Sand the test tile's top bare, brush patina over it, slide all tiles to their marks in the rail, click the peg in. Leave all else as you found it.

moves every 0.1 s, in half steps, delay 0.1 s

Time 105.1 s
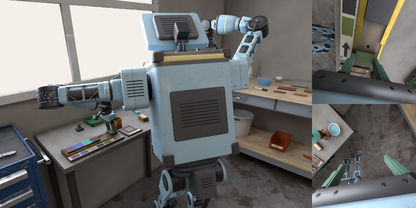C520 R585547587501600500597499526110e639498531 L432639514510599510429500570049e392561445

L473506479
L472502471
L472502471
L468502467e517496453
L464502465e520496450
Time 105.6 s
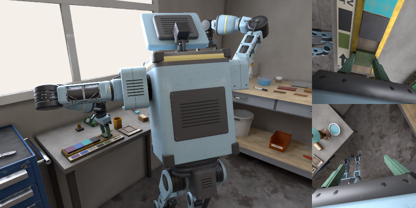C520 R585547587501600500597500526110e639498531 L425641508510599510429500570049e394559437

L471502470e516490461
L479502479e511492477
L489502491
hold
L496502498
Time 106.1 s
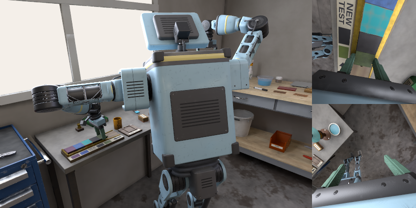C520 R585547587501600500597500526110e639498531 L419641503510599510429500571049e397557428

hold
L496502498500500500513
hold
L499500499
hold
L501498501
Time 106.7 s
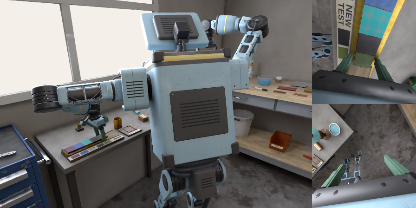C520 R585547587501600500597499526110e639498531 L419641502510599510429501570062e397557428

hold
hold
hold
hold
L494478505
L484458515500500503500
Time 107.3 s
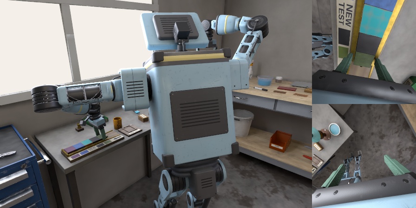C520 R585547587501600500597499526110e639498531 L419641502510599510429500570062e397557428

L458462534498500504500
L435476553496500504482
L423484563494500505500
L420484566494500505500
L418484565494500505500
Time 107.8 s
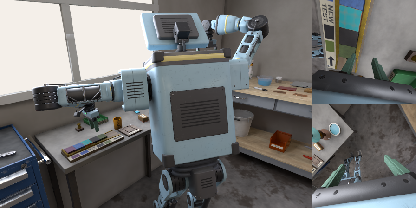C520 R585547587501600500597499526110e639498531 L408633511508599508429500570045e394558435

L420484563497500505500
L418484565497500505500
L418484565495500507500
L423486563495500507500
L429490558495500507500
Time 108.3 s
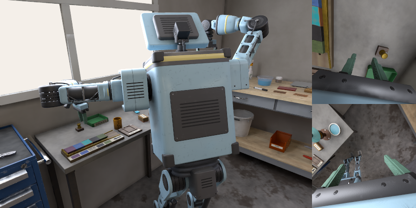C520 R585547587501600500597499526110e639498531 L384629530503600503429500570044e390561454

L450510540
L473528521e500502533
L490524506
hold
L500502497
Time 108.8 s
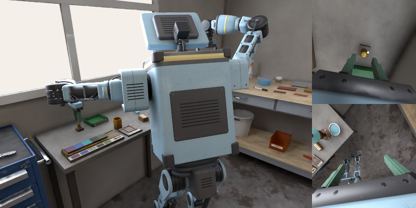C520 R585547587501600500597499526110e639498531 L373631540500600500429500570044e389563466

hold
L499504499
L499522499
L500540497497500500500
L500548497
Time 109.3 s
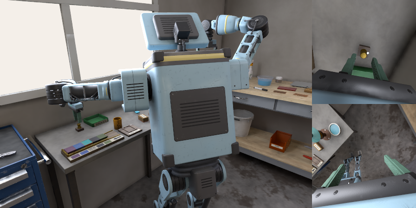C520 R585547587501600500597499526110e639498531 L373632539500600501429499570044e389563466

L499542499
L500526500
hold
hold
L500500500500500500465
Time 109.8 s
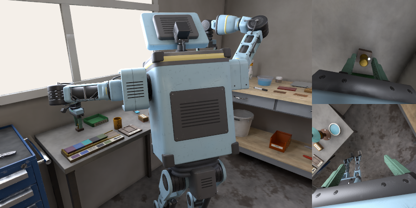C520 R585547587501600500597499526110e639498531 L373642539500600499429500570044e390565468

hold
hold
hold
hold
hold
L500480500501500501500
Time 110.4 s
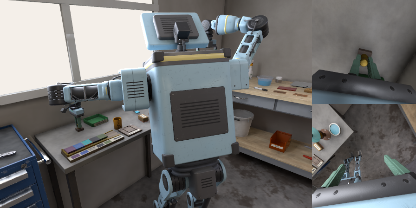C520 R585547587501600500597499526110e639498531 L373642539500600499429500570020e390565468

L501460499
L512454492
L526460485
L553470472
L578480458
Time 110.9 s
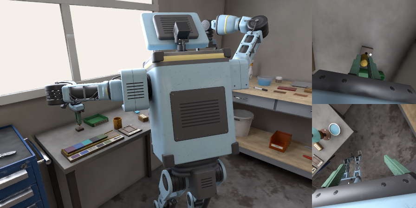C520 R585547587501600500597499526110e639498531 L375633537499600500429499570020e389563463

L589486450
L592490447
L595496447
L595502447500500497500
L595506447
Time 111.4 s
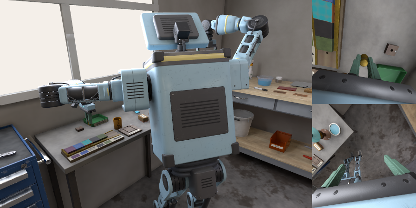C520 R585547587501600500597499526110e639498531 L398629525499600500429499570020e391561450

L594510449
L589512450
L581516455
L553526472
L525532486
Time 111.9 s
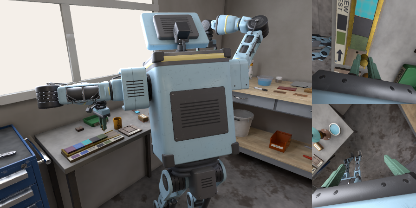C520 R585547587501600500597499526110e639498531 L423632511499600501429499570020e392560443

L509522495
hold
hold
hold
L499502501
L497508500
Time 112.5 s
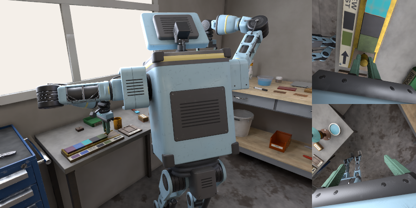C520 R585547587501600500597499526110e639498531 L426637509500600501429499570020e392560444

L497514500
L500516500
L500510500
hold
hold
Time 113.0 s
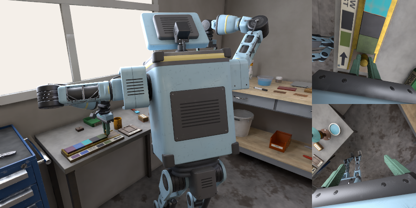C520 R585547587501600500597500526110e639498531 L426639510499600501429499570020e392561445

hold
L500506497
L500504497
L502504496
hold
L503506497
L501504499
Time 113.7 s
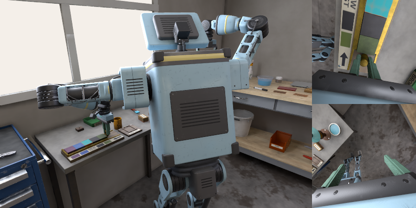C520 R585547587501600500597499526110e639498531 L426639509500600501429499570020e392561444

hold
hold
L500508500
L500516500
L500520500
L501520499
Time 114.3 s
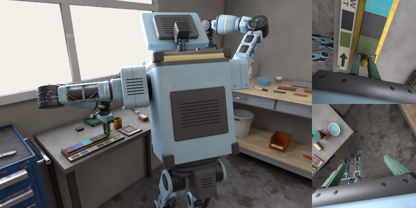C520 R585547587501600500597499526110e639498531 L426640509499600501429499570020e391561445

hold
hold
hold
L496520496
L496524496
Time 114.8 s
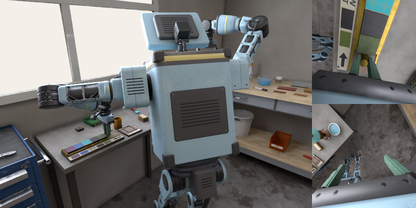C520 R585547587501600500597500526110e639498531 L427641510500600501429499571020e391561445

L495524494
L498522494
L498522494
hold
hold
L499516496
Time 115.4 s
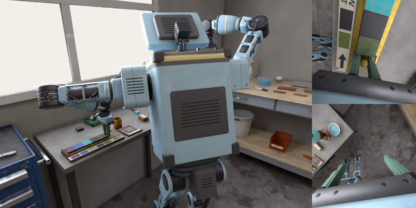C520 R585547587500600500597500526110e639498531 L426642509500600502429499571020e391561445

L499510499
L499504499
L499498499
L500496500
hold
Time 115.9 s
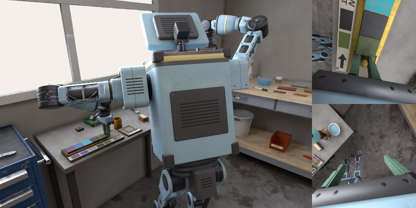C520 R585547587501600500597499526110e639498531 L426642509500600501429499571020e391561445

hold
hold
L500500500
hold
hold
hold
L500500500500500500520
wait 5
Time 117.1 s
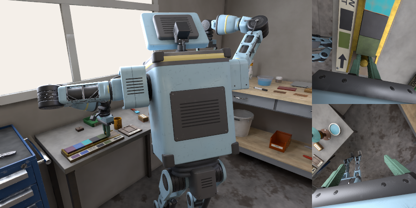C520 R585547587501600500597499526110e639498531 L426642509500600501429499570020e391561445

hold
hold
hold
hold
L500476500
L500450500499500499500
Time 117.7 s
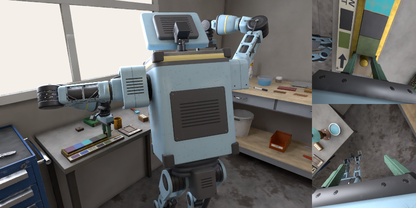C520 R585547587501600500597499526110e639498531 L426641509500600500429500570040e391561445

L500434500
L500430500
L500424500
L500420500
L499428499
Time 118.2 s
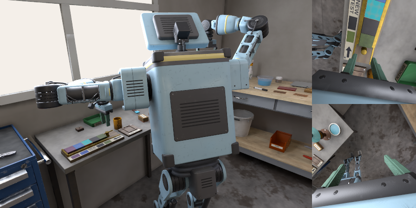C520 R585547587501600500597499526110e639498531 L426622509500600500429500570040e392558441

L499446499
L500472500
hold
hold
hold
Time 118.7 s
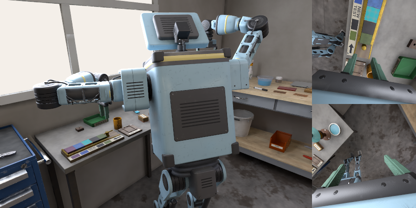C520 R585547587501600500597499526110e639498531 L426613509500600500429500570040e393557440

hold
hold
hold
hold
hold
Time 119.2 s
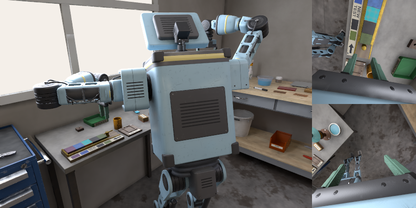C520 R585547587501600500597499526110e639498531 L426613509501600500429500570040e393557440

hold
hold
hold
hold
hold
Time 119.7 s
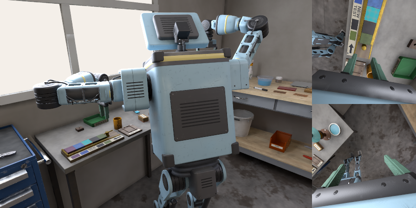C520 R585547587501600500597499526110e639498531 L426613509501600500429500570040e393557440

done
